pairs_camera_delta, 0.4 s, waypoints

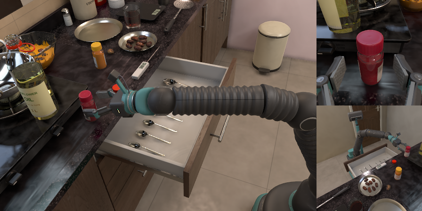R -197 -6 855, -89 3 45, 32 -67 67, 72. Camera 778, -7 -73 -68

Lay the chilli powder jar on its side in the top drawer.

position x=-20 y=+5 z=+17 rotation rx=+0.2 ry=-0.1 rz=+0.1 grip=-40
